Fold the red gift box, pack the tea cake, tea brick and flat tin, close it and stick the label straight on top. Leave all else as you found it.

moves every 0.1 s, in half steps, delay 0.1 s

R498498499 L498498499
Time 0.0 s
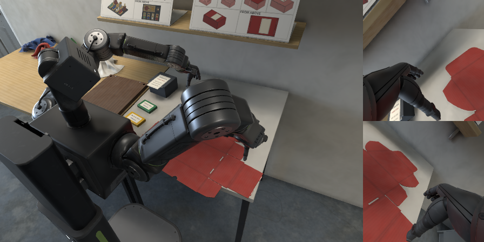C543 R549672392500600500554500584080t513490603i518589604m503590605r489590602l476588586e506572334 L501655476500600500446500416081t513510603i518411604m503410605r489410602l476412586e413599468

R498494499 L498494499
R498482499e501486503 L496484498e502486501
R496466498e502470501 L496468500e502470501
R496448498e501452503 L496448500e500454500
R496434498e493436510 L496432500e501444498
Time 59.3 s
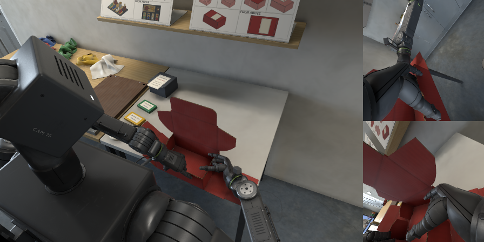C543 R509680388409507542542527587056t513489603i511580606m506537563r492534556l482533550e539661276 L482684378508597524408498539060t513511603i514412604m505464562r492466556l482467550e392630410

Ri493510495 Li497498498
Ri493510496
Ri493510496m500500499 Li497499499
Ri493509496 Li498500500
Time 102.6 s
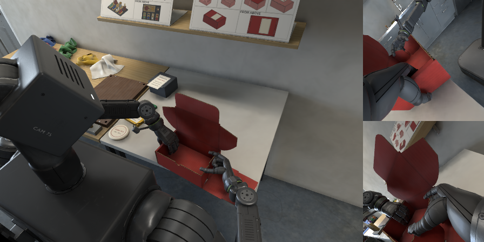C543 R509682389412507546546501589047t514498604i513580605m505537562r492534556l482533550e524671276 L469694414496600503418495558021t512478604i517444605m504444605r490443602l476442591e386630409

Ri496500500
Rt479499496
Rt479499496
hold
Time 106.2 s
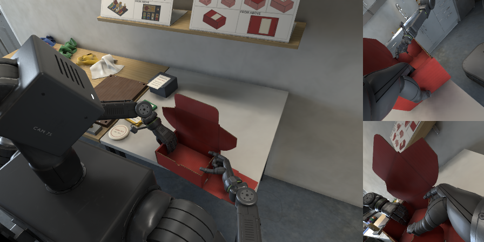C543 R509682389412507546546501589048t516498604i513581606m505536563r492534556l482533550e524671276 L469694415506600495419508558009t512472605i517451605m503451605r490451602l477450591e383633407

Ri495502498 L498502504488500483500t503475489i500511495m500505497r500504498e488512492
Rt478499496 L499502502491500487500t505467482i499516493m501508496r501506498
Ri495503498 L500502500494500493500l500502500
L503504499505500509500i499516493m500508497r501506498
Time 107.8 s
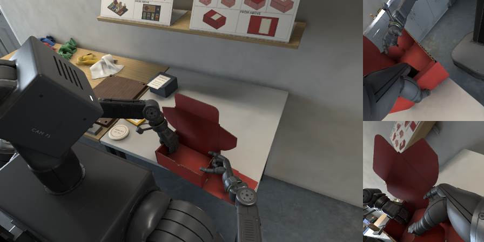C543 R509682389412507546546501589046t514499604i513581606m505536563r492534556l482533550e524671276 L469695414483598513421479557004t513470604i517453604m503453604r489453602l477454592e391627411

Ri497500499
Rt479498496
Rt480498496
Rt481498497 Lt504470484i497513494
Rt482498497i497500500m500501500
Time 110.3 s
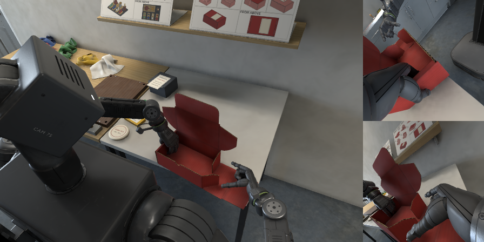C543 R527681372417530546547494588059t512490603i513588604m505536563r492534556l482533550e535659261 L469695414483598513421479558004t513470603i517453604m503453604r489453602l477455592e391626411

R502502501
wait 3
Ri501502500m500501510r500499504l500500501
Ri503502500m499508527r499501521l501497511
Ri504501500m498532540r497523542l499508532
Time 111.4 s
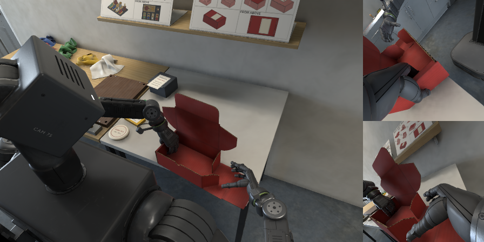C543 R527681372417530546547494588080t512490603i518586605m503586606r490581604l476577590e535660261 L469695414483598513421479558004t513470603i517453604m503453604r489453602l477455592e391626411

Rr500509498l500511496
L499512502498498499500
L499504502488500488500
L505500513486500483500
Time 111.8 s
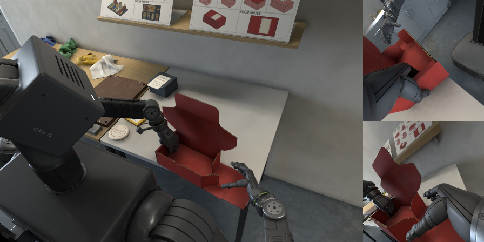C543 R527681372417530546547494588080t512490603i518585605m503589605r490590602l476587586e535660261 L469695414484598512421480558004t513470604i517454604m503453604r489453602l477455592e391626411

L515500534489502486500
L521504540495500496500
L517508530504500506500t504471485
L509512515510498511500
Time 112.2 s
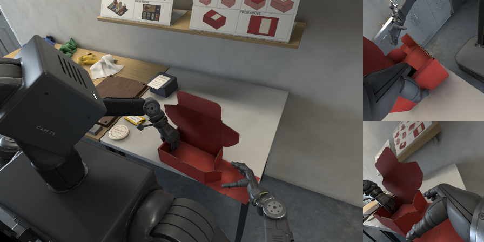C543 R528681373417530546547494588080t512490603i518585605m503589605r490590602l477586587e535659261 L472695419490599506420488559004t513469604i517453604m503453604r489453602l477454592e392629411

L502514505513500515500t504472486i499513495
L499516502513500515500
R499500502 Lt503473487i500512495m501505498
hold
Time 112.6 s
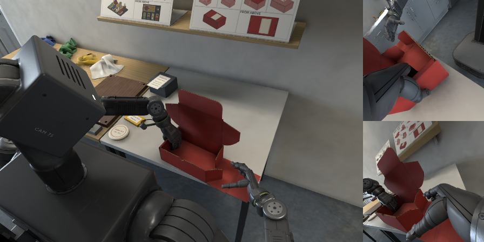C543 R528681372417530546547494588080t512490603i518585605m503589605r490590602l477586587e535660261 L473695419484598512422480559004t513470604i516453604m503453604r489454601l477455592e395627411

Ll500499500
hold
Lt503472486
Lt503471485i499513494l500501500
R508504484501504498500t500505501i500497500m500494500r500494500l500495503 Lm500506498
R519512454501514498500t500511501i500491500m500489500r500489500l500490504
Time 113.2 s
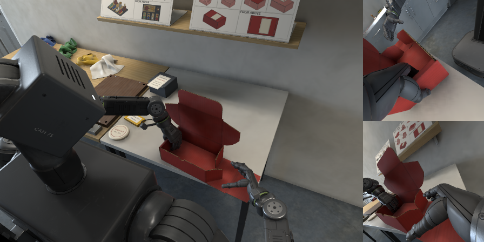C543 R528681372417530546547494588080t512490603i518585605m503589605r490590602l477586587e534659261 L473695420484598513422480559004t514469604i518453604m504453604r489454602l477454592e395627411

R532518425499524497500t500514501i500491500m500488500r500488500l500489504 Lt503470484i499514494
R539522406499530497500t500513500m500488500r500489500l500491502 Ll500499500
R542524398497532497500t500510500i500494499m500490500r500489500l500496500
R543528397499532497500t500505500i500498499m500495500r500495500l500499499 L497514503
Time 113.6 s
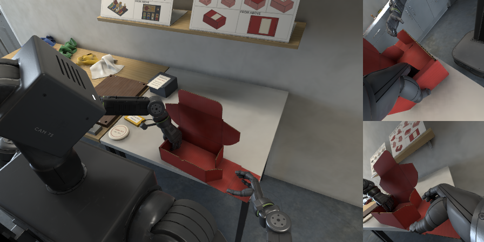C543 R533684362423531556557493582057t512505604i518575606m503575605r490576602l477571593e527658249 L473695420484598513422480558004t514469604i521453604m504453604r489454602l477455592e395627411

R538542407497534497500t500503500i500497500m500496500r500496500l499501499
R532564426499534497500i501500500m500499500r500498500l499502498
R520586452496534498500t501509499i500496500m500497499e412530495
R509606476498534499500t500501500i500498500m500499500l500504498e414546520 Lt503471485l500501500
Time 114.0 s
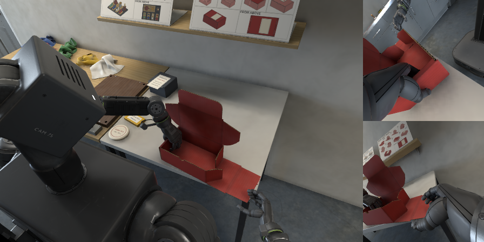C543 R539689350433533567569493572050t512509604i518572605m503570605r490571602l477569593e517658242 L473695420484598513421480558004t514469604i521453604m504453604r489454602l477454592e395627411

R490598502496528498500t500506500i500497500m500498500l500502499e426546532
R470568528t500496500i500499500m500500501e446538532
R463524538502506492500t500497500e466524526
R468484531510494483500m500501500e479514517
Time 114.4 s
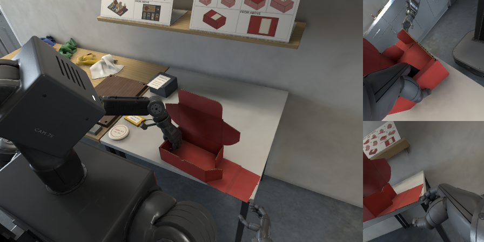C543 R538704349445534576579493561044t513512604i518569605m503569605r490570602l477571591e504665247 L473695420484598513421480558004t515469604i521453604m504453604r489454602l477455592e395627411

R482462520515488476500
R492456512516484474500
R498458510515484476500
R500460509513484477500
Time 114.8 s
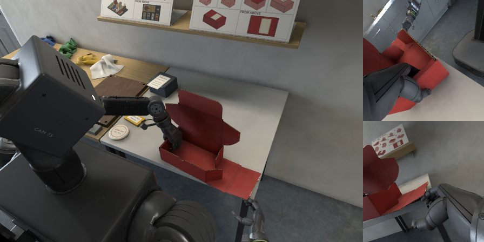C543 R535699352444535575574480564047t513510604i517569605m503569605r490570602l477571591e502666248 L473695420484598513421480558004t515469604i521453604m504453604r489454602l477455592e395627411

R500458513514482475500
R501450522514478469500
R498440532514472465500
R497434540514470460500i501502500
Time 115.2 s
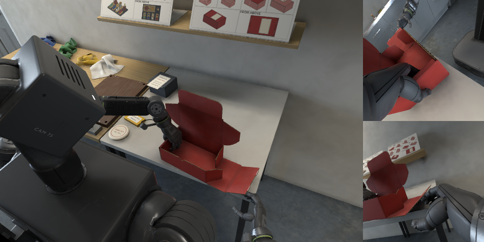C543 R535693354442537572564465569046t513510604i517567605m503569605r490570602l477571591e505667250 L473695420484598513421480558004t515469604i521453604m504453604r489454602l477455592e395627411

R491432549512468459500i501503500
R484430554511468457500
R480432559508468458500i501503500
R473438563508468458500i501503500e575492537
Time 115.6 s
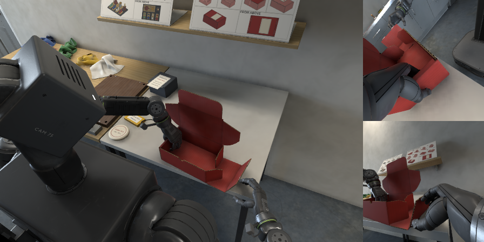C543 R534683361440546565542449575047t513510604i518569605m503569605r490570602l477571591e515667255 L473695420484598513421480558004t515469604i521453604m504453604r489454602l477455592e395627411

R471446564507468457500i500501500
R469454563505466456500i499499500
R468460560502466457500
R468468556502468457500
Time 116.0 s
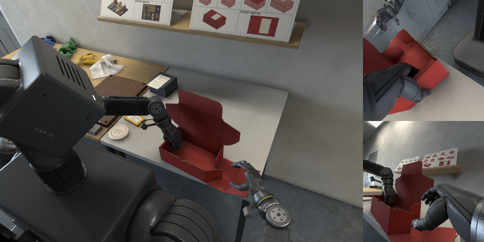C543 R529675371441557556515439578047t513510604i518570605m503569605r490570602l477571591e527665262 L473695420484598513421480558004t515469604i521453604m504453604r489454602l477455592e395627411

R468474551502468457500
R468480545502468457500
R470484541501466459500 Lt502472486i496515494r501504499
R472486538500464458500
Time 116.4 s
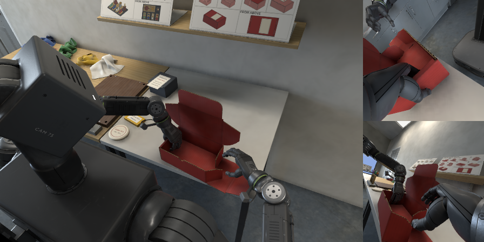C543 R524671378446570547488438578047t513510604i517569605m503569605r490570602l477571591e535663271 L473695420484598513421480558004t515469604i521453604m504453604r489454602l477455592e395627411

R470490537499464460500
R465494539497464459500 Lt501472486i494516492m500505498
R461500542496464461500 Lt501473487
R458506543494462460500 Lt501474488i495510496r500503499l500499500
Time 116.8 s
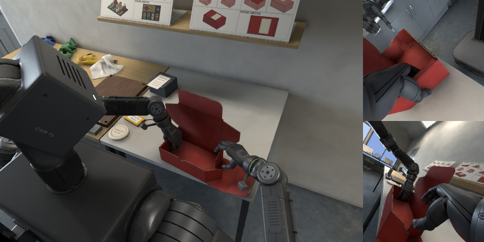C543 R520670384454581537460444573047t513510604i517569605m503569605r490570602l477571591e542660282 L473695420484598513421480558004t514469604i519453604m504453604r490454602l477455592e395627411

R461518542493462462500 Li499511495
R467528538493460464500 Lt503473486i500513495
R474538532491462463500
R481546527488462464500 Lt503472485i500514494l500501500
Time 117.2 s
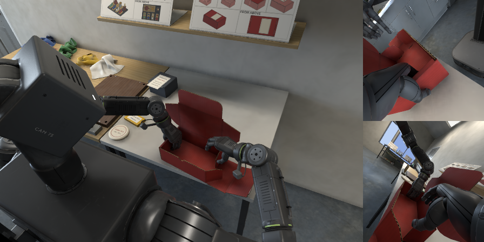C543 R515673389464589528439455565047t513510604i517569605m503569605r490570602l477571591e544659291 L473695420484598513422479559004t514469603i516453604m503453604r490453602l478454592e395627411

R487550518485470465500e516476560 Lt503471484m500506497
R495546511484480468500e519472544
R501542503484490473500t500505500i500495500m500495500r500495500l500494500e521474527 Lt503470484i501515493
R509536495484498477500 Lt504469483m501507497
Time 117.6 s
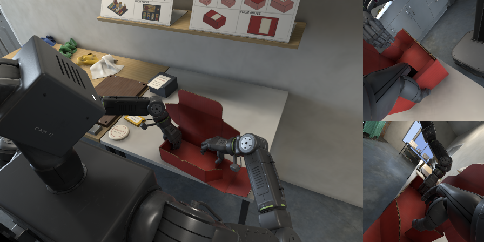C543 R513681392479597515420474555047t513510604i517569605m503569605r490570602l477571591e546655303 L473695420483598513422479559004t514469603i515452604m503452603r490453602l477455592e395627411

R510530493486500478500t500505500i500495500m500495500r500495500l500494500
R508526497487500481500t500504500i500495500m500495500r500495500l500496500e511484514
R502524501487500481500t500504500e510482518
R499522502487500481500t500504500i500498500m500499500e510480522
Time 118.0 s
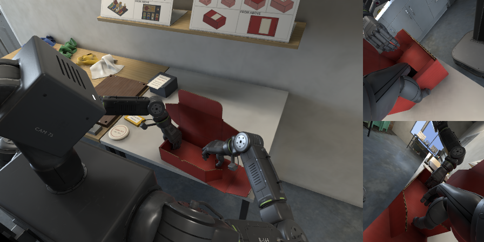C543 R514686391490599507418488556034t513515604i517562605m503562605r490563602l477564591e548653305 L473695420483598513422479559004t514469603i514453604m504452603r490453602l477455592e395627411

R497522503487500481500t501515497i500492499m500496499e510482522
R497522503487500481500t500503500i500498500m500499500e509482524
R497524503490500484500t500498500i500501500e507484523
R495528502492500490500e504488520
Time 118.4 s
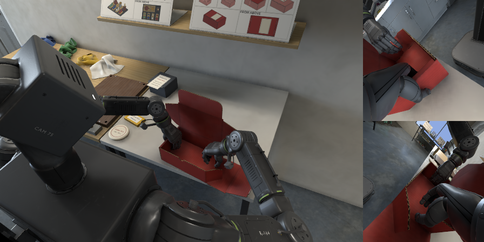C543 R514690391500600500417500556022t513524603i517557605m503560605r490561602l477563591e549650308 L473695420483598513422479559004t514469603i514453604m504452603r490453602l477455592e395627411

R495526502494500493500e503492512
hold
hold
R499504502
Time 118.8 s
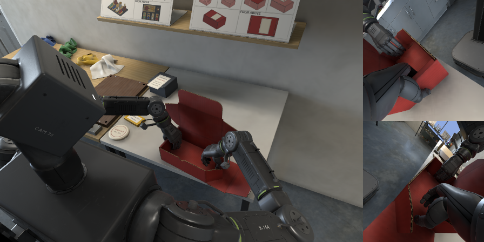C543 R514693391504600497417505556029t513518604i517561605m503560605r490561602l477563591e550649310 L473695420483598513422479559004t514469603i514453604m504452603r490453602l477455592e395627411

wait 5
R498498499
hold
hold
hold
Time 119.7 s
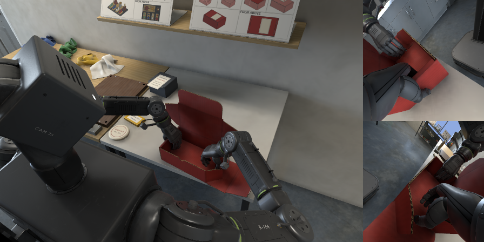C543 R513693391504600497417505556030t513518604i517561605m503560605r490561602l477563591e550649310 L473695420483598513422479559004t514469603i514453604m504452603r490453602l477455592e395627411

R503500499503500503500t500502500i500498500m500497500r500497500l500497500
R505502498506500507500t500504500i500495500m500495500r500495500l500495500
R506502496508500510500r500495500l500495500
R506502496509500513500t500503500i500495500m500495500r500495500l500495500
R506504496509500513500t500503500i500495500m500495500r500495500l500495500
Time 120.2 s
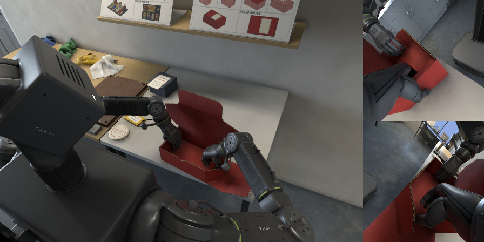C543 R514693391501600500417500556022t513522604i517557605m503556605r490557602l477558591e550649308 L473695420483598513422479559004t514469603i514453604m504452603r490453602l477455592e395627411

R507504494509500513500i500495500m500495500r500495500l500495500
R509504495509500513500t500503500i500495500m500495500r500494500l500495500
R507504494509500513500t500503500i500495500m500495500r500495500l500495500
R503504497508500512500t499503500i500496500m500497500
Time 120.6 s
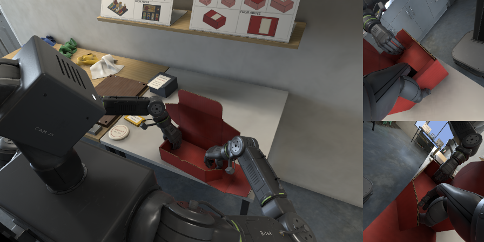C543 R515694390494600505417492556013t513524604i517551605m503550605r490550602l477552592e550650304 L473695420483598513422479559004t514469603i514453604m504452603r490453602l477455592e395627411

R503504499t499504500
R500504500504500506500t500504500
R500504500499500502500t500504500
R499506502493500490500t500502500i500498500m500499500
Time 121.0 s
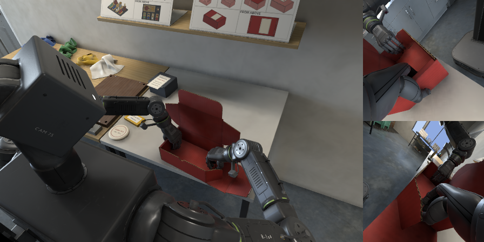C543 R515694390489599508418487556007t512528604i517548605m503547605r490548602l477549591e550651303 L473695420483598513422479559004t514469603i514453604m504452603r490453602l477455592e395627411

R497510501484500477500t501511497i500493498m500496499
R497512503478500470500t500501500i500499500m500499500
R497512503475500464500t500500501i500502500m500501500
R496510505475500464500e500478553
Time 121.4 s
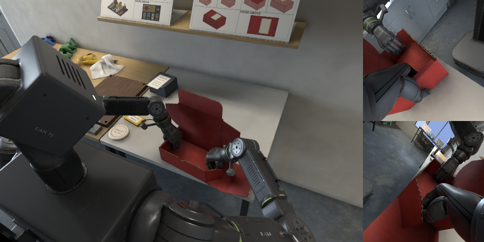C543 R515696390499600500417499556000t513534603i517545605m503545605r490548602l477549591e550650307 L473695420483598513422479559004t514469603i514453604m504452603r490453602l477455592e395627411

R496508505475500464500e504470554
R497506503482502472500e504474544
hold
hold
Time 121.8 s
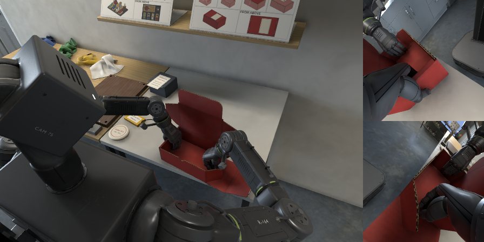C543 R515697390517598489419520555003t513531605i517547605m503547605r490548602l477549591e550646314 L473695420483598513422479559004t514469603i514452604m504452603r490453602l477455592e395627411

hold
hold
Ri501500501
R502496501501498503500
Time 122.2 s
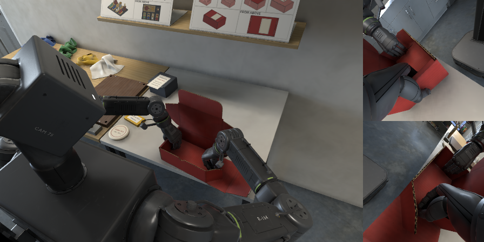C543 R515697390519597488420522555003t513531605i517547605m503547605r490548602l477549591e550646315 L473695420483598513422479559004t514469603i514452604m504452603r490453602l477455592e395627411

R503466499507498510500e520478490
R503430499515500520500e532464477
R503400499520500529500
R503392495522502534500
